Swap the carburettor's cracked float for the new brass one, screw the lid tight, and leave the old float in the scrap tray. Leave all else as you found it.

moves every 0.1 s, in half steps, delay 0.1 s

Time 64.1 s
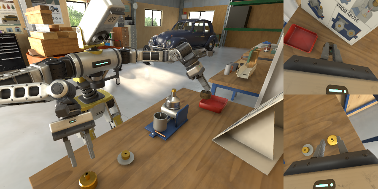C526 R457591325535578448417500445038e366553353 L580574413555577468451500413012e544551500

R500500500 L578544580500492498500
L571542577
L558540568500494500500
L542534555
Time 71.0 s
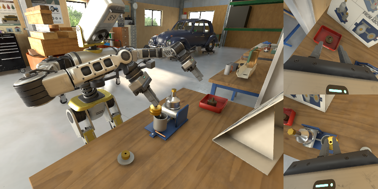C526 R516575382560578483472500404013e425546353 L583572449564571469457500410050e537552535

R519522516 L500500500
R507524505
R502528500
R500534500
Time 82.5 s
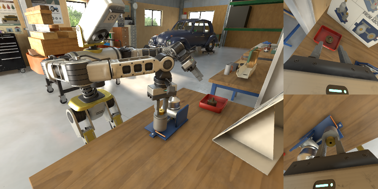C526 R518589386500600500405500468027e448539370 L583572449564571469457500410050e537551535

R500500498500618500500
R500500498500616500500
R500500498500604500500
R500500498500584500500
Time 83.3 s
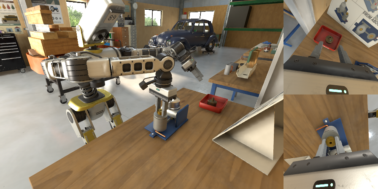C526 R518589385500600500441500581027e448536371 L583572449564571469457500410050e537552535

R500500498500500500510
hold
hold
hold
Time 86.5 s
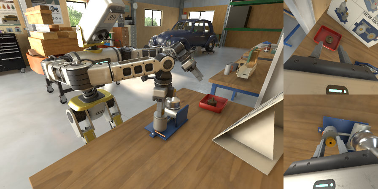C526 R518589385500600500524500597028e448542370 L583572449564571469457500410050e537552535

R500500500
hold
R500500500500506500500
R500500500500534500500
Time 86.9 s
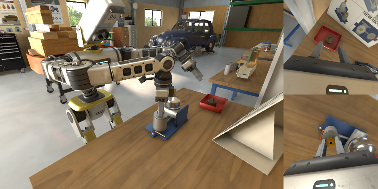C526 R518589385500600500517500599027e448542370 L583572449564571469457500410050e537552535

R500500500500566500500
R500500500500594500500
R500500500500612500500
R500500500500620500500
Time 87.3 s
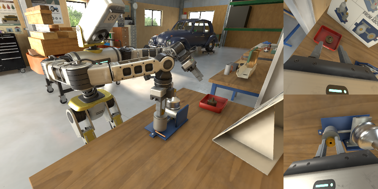C526 R518589385500600500573500569027e448542370 L583572449564571469457500410050e537552535

R500500500500620500500
R500500500500620500500
R500500500500620500500
R500500500500620500500
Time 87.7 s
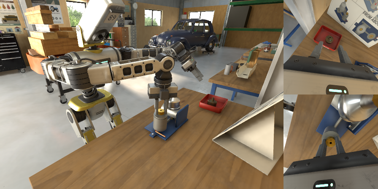C526 R518589385500600500599500487027e448541370 L583572449564571469457500410050e537552535

R500500500500620500500
R500500500500620500500
R500500500500620500500
R500500500500620500500e496492499
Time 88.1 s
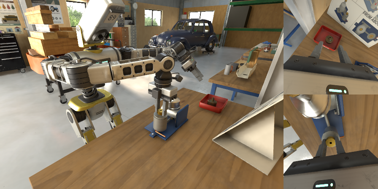C526 R518589385500600500552500415027e448541370 L583572449564571469457500410050e537552535

R500500500500620500500
R500502500500620500500
R500502500500620500500
R500502500500620500500
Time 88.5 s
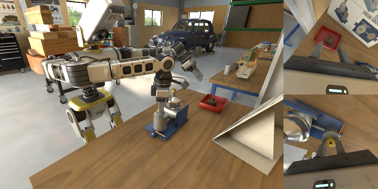C526 R518589385500600500467500406027e448539370 L583572449564571469457500410050e537551535

R500502500500620500500
R500502500500620500500
R500502500500620500500
R500502500500620500500
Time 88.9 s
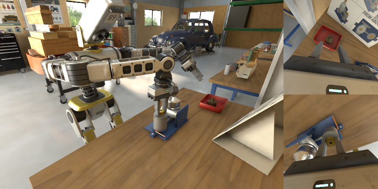C526 R518589385500600500406500467027e448539370 L583572449564571469457500410050e537551535

R500502500500620500500
R500502500500620500500
R500502500500618500500
R500502500500604500500
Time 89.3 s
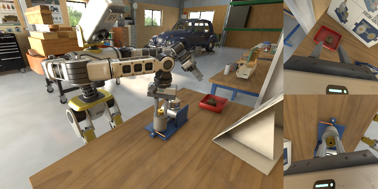C526 R518589385500600500409500542027e448538370 L583572449564571469457500410050e537551535

R500502500500584500500e500488502
R500502500500550500500
hold
hold
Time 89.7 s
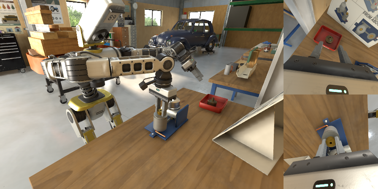C526 R518589385500600500441500581027e447536371 L583572449564571469457500410050e537551535

R500502500500500500500
hold
R500502500500500500510
hold
R500500500500494500500
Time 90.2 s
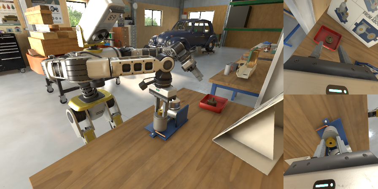C526 R518590385500600500442500581037e447536371 L583572449564571469457500410050e537551535

R500498500498466500500
R500498500498432500500
R500500500500404500500
R500500500502390500500
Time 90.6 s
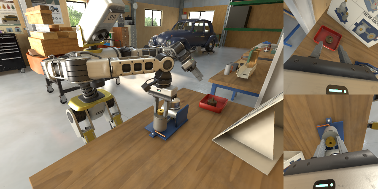C526 R518589385500600499418500557037e447536371 L583572449564571469457500410050e537551535

R500500500500382500500
R500500500500380500500
R500500500500380500500
R502500500500380500500
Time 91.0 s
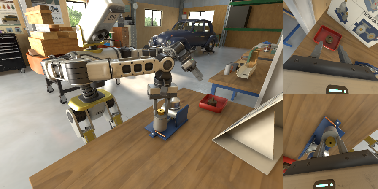C526 R518589385500600500407500463037e448538370 L583572449564571469457500410050e537551535

R500500500500380500500
R500500500500380500500
R500500500500380500500
R500500500500380500500
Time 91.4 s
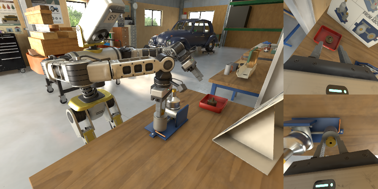C526 R518589385500600500470500405037e448539370 L583572449564571469457500410050e537551535

R500500500500380500500
R500500500500380500500
R500500500500380500500
R500500500500380500500
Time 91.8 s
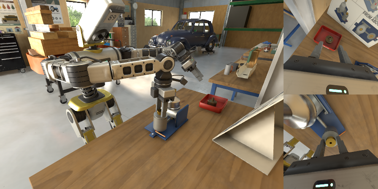C526 R518589385500600500555500416037e448540370 L583572449564571469457500410050e537551535

R500500500500380500500
R500500500500380500500
R500500500500380500500
R500500500500380500500
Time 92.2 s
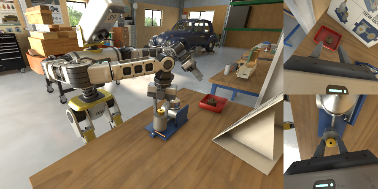C526 R518589385500600500598500479037e448541370 L583572449564571469457500410050e537551535

R500500500500380500500
R500500500500380500500
R500500500500380502500
R500500500500382502500
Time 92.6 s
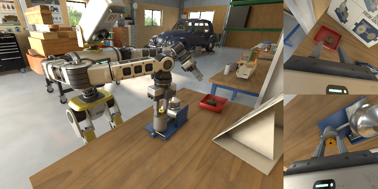C526 R518589385500600500578500563037e448541370 L583572449564571469457500410050e537551535

R500500500500396500500
R500500500500416500463
R500500500500452500500
R500500500500482500500
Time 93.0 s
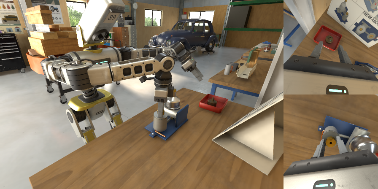C526 R518589385500600500519500598027e448542370 L583572449564571469457500410050e537551535

hold
R500500500500506500500
R500500500500534500500
R500500500500568500500
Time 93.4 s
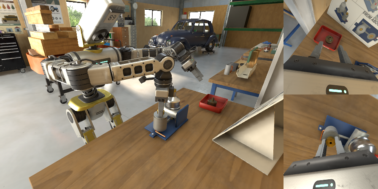C526 R518589385500600500520500598027e448542370 L583572449564571469457500410050e537551535

R500502500500594500500
R500502500500610500500
R500502500500618500500
R500502500500620500500
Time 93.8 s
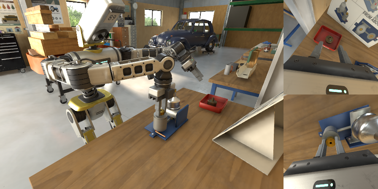C526 R518589385500600500580500560027e448542370 L583572449564571469457500410050e537551535

R500502500500620500500
R500502500500620500500
R500502500500620500500
R500502500500620500500
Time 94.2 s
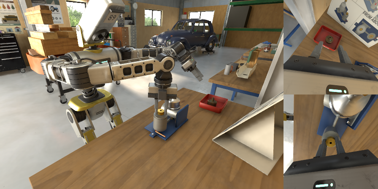C526 R518589385500600500597500476027e448541370 L583572449564571469457500410050e537551535

R500502500500622500500
R500502500500622500500
R500502500500620500500
R500502500500620500500
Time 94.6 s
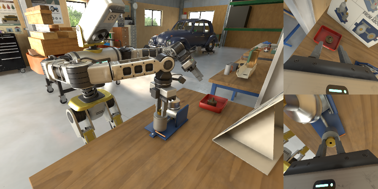C526 R518589385500600500542500409027e448541370 L583572449564571469457500410050e537551535

R500502500500620500500
R500502500500620500500
R500502500500620500500e496490499
R500502500500620500500
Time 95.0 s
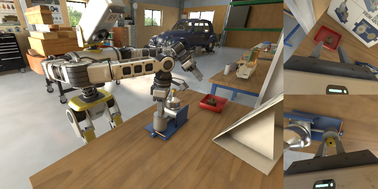C526 R518589385500600500456500410027e448540370 L583572449564571469457500410050e537551535

R500502500500620500500
R500502500500620500500
R500502500500620500500
R500502500500620500500
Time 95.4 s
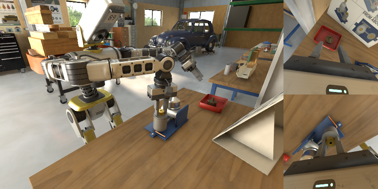C526 R518589385500600500403500478027e448538370 L583572449564571469457500410050e537552535

R500502500500620500500
R500502500500618500500
R500502500500604500500
R500502500500584500500
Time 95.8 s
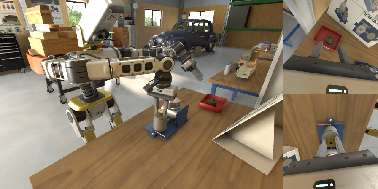C526 R518590385500600500425500566027e447537370 L583572449564571469457500410050e537551535

R500502500500550500500
hold
hold
hold
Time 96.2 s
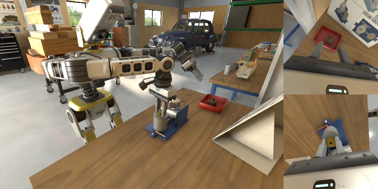C526 R518590385500600500442500581027e447537370 L583572449564571469457500410050e537551535

R500502500500500500510
hold
R500500500500498500500
hold
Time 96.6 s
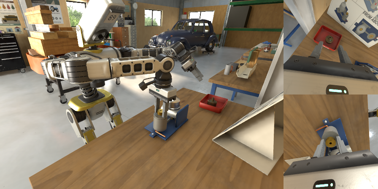C526 R518590385500600500442500581037e447537370 L583572449564571469457500410050e537552535

R502498500500482500500
R502500500500450500500
R500500500500418500500
R500500500500396500500
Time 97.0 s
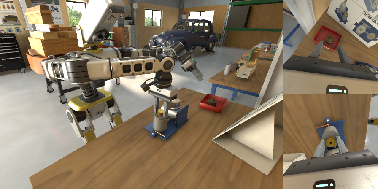C526 R518590386500600500423500564037e448537371 L583572449564571469457500410050e537551535

R500500500500384500500
R500500500500380500500
R500500500500380500500
R500500500500380500500
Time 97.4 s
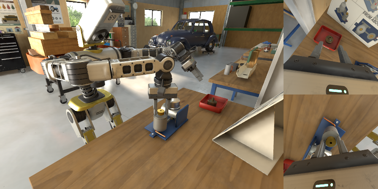C526 R518590385500600500403500474037e448539370 L583572449564571469457500410050e537551535

R500500500500380500500
R500500500500380500500
R500500500500380500500
R500500500500380500500
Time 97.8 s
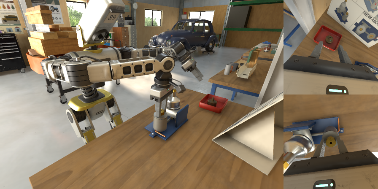C526 R518590385500600500459500409037e448540370 L583572449564571469457500410050e537551535

R500502500500380500500
R500500500500380500500
R500500500500380500500
R500500500500380500500
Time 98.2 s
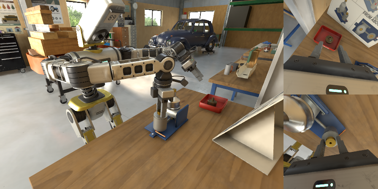C526 R518590385500600500545500411037e448541370 L583572449564571469457500410050e537551535

R500500500500380500500
R500500500500380500500
R500500500500380500500
R500500500500380500500
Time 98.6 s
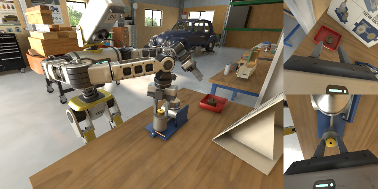C526 R518590385500600500595500469037e448541370 L583572449564571469457500410050e537551535

R500500500500380500500
R500500500500380500500
R500500500500380502500
R500500500500380502500
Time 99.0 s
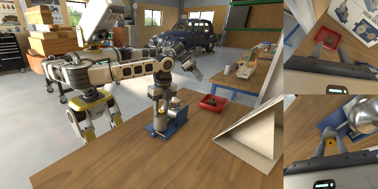C526 R518590385500600500578500563037e448542370 L583572449564571469457500410050e537551535

R500500500500388500500
R500500500500404500500
R500500500500434500463
R500500500500468500500
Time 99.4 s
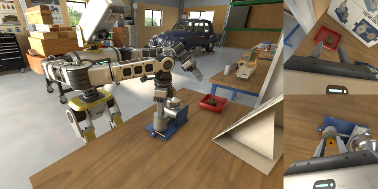C526 R518590385500600500520500598028e448542370 L583572449564571469457500410050e537551535

hold
hold
R500500500500520500500
R500500500500550500500
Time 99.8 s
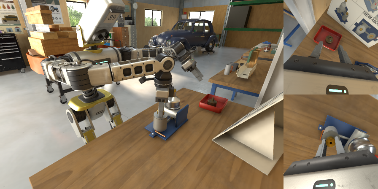C526 R518590385500600500521500598027e448542370 L583572449564571469457500410050e537551535

R500500500500582500500
R500500500500604500500
R500500500500616500500
R500500500500620500500
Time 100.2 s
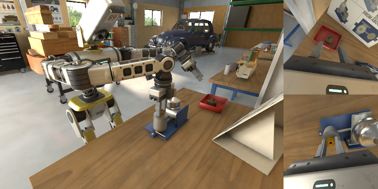C526 R518590385500600500580500560027e448542370 L583572449564571469457500410050e537552535

R500500500500620500500
R500500500500620500500
R500500500500620500500
R500500500500620500500
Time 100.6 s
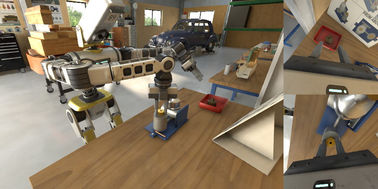C526 R518590385500600500597500476027e448542370 L583572449564571469457500410050e537551535

R500500500500620500500
R500500500500620500500
R500500500500620500500
R500500500500620500500
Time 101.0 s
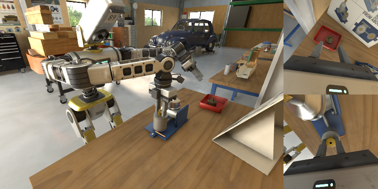C526 R518590385500600500542500409027e448541370 L583572449564571469457500410050e537551535

R500500500500620500500e496490499
R500500500500620500500
R500500500500620500500
R500500500500620500500
